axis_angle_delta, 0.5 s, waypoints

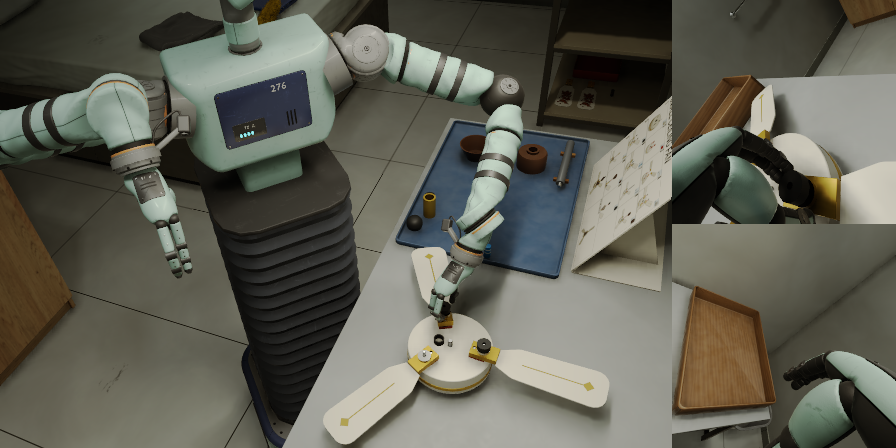R 470 -239 1337, 0 0 -100, 100 0 0, 81, tips 13 -10 103, 18 89 104, 3 90 105. L 421 223 903, -1 2 -100, -44 90 2, 36, tips 12 -15 104, 18 -63 105, 4 -63 105. Base. Camera 1167 -215 1938, -71 21 -67, 37 92 -10

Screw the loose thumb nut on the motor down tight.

right position: 0.1 0.0 0.0
left position: -0.1 -0.4 0.0; rotation: -0.01 -0.02 1.00 50.9; gripper: 3.6; thumb: 0.0 0.0 0.0; index: 0.0 -0.1 0.0; middle: 0.0 0.0 0.0
base: 0.0 0.0 0.0
